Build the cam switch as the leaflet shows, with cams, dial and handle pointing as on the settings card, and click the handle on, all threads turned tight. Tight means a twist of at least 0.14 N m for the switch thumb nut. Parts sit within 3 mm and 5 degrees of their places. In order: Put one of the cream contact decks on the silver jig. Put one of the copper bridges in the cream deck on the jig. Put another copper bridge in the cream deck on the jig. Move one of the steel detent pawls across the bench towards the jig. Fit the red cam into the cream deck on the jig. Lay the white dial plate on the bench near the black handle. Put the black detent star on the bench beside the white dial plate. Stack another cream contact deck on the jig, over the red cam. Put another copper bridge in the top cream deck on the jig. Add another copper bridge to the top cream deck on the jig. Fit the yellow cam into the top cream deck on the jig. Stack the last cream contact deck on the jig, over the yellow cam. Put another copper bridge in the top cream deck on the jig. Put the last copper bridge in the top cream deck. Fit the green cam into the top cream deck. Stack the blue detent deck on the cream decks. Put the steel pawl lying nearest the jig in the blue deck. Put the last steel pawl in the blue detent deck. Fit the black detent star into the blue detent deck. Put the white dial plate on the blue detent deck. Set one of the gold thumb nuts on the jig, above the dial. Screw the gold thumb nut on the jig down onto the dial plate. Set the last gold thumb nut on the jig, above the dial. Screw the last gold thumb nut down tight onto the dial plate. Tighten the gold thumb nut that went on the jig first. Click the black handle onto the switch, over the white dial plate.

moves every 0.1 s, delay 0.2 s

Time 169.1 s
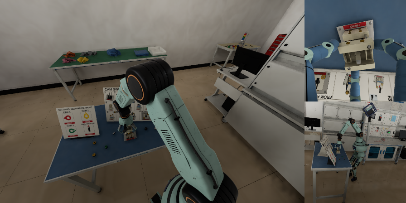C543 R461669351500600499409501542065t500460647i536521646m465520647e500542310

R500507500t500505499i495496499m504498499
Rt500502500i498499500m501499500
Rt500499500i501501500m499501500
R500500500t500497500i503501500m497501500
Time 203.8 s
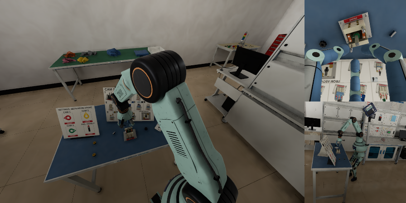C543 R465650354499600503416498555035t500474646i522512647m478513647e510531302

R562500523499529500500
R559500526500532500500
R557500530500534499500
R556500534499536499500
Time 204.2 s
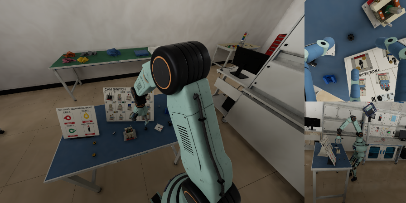C543 R491650363499600502447498585082t500450646i542525647m457524647e521528305

R552501538499536500500
R550501542500537500500
R547500545500537499500
R544502547500536499500
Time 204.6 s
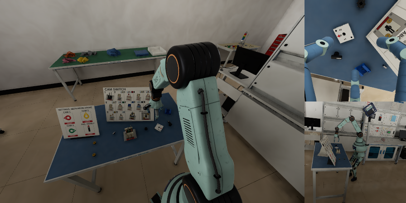C543 R515650379499600501499499600084t500450646i543525647m457524647e529531313

R541507550500536499500
R536516550500534500500
R531526548501531500500
R524540540501528499500
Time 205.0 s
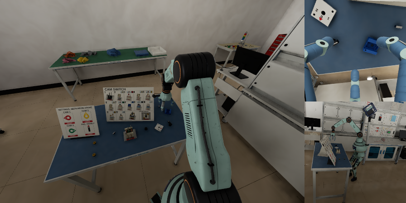C543 R533653400499600499551501586084t500450646i543525647m457524647e536543328

R516549529501524499500
R507545516501516499500
R502535506501510500500
R499518501
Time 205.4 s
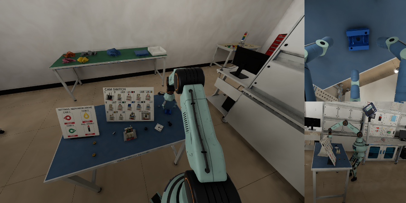C543 R541673413500600499579501561084t500450646i543525647m457524647e540561341

R499506500
hold
hold
R500509498501501500500
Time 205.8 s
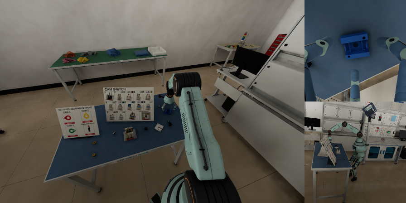C543 R541676414500600500580500559084t500450646i543525647m457524647e540564342

R500518496
R500521497
R500519499
R500513499
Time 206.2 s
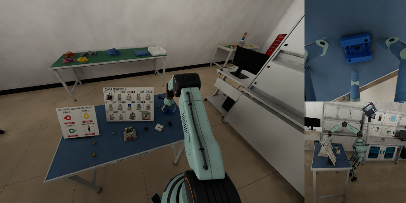C543 R541682413500600501581500559084t500450646i543525647m457524647e540566343

R500507500
hold
R500501500
Rt500505500i496497500m505498500
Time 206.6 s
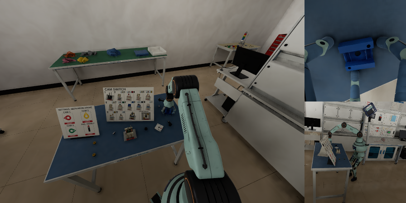C543 R541686413500600501581500559084t500450646i543525647m457524647e540569344

hold
Rt500505500i496497500
Rt500505500i496498500m504498500
Rt500505500i495498500m504497500
Rt500505500i495498500m504497500
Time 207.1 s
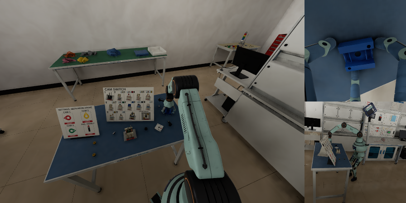C543 R541686413500600501581500559074t500455646i539522647m461523647e540569344

Rt500505500i495497500m504497500
Rt500501500i499499500m502499500
Rt500504500i495496499m506497499
Rt500505499i492495498m508496498
Rt500507499
hold
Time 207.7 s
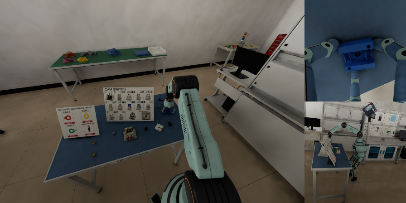C543 R541686413500600501581500559067t500459647i536521647m464521647e540569344

Rm507496499
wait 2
R500485499500499500500
R499469497500496500500
R494457488500487499500
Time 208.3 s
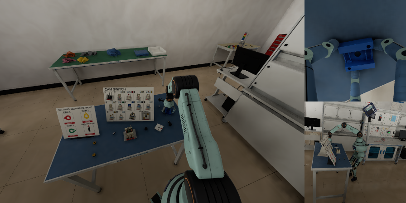C543 R541684412500600500581500559066t500460647i535521647m465520647e540567343

R488453477499479499500
R480458466499473500500
R473468457499470500500
R468478453499468500500
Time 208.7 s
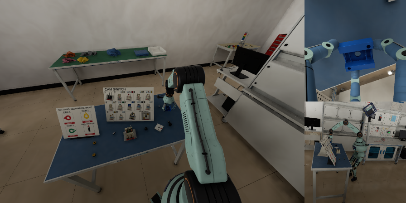C543 R536665403500600501560499580065t500460647i535521647m465520647e537550333

R463484452499465500500
R459490454499463500500
R456494456499462500500
R453497458499462500500
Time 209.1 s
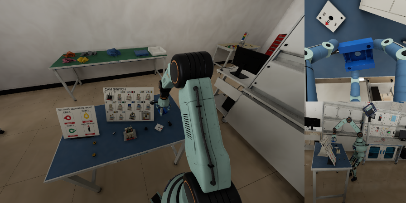C543 R520658383500600501513499599065t500460647i535521647m465520647e530536319

R451499460499462500500
R449500465499463500500
R447500469499464500500
R444500472499465500500
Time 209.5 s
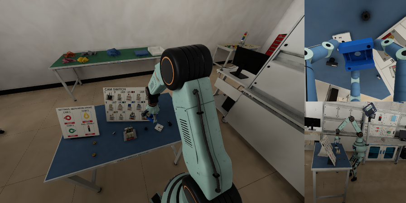C543 R496657364501600501451500587065t500460647i535521647m465520647e522531310

R443500476499468500500
R443500479499471500500
R445500482500474501500
R457502488500482501500
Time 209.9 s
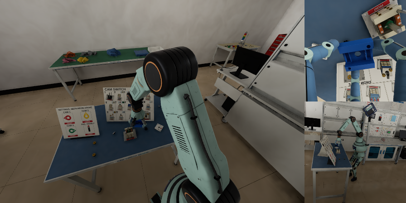C543 R474657355501600500419501559065t500460647i535521647m465520647e511532305

R471503493499489501500
R486502497
R496500500500499501500
R500500500
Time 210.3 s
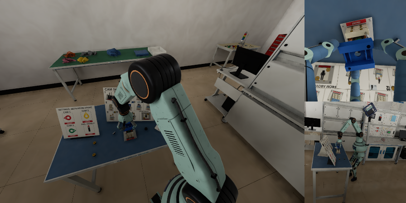C543 R461657351501600500409501542065t500460647i535521647m465520647e505535305

hold
hold
R500501500
R501502500499500500500
R501504500
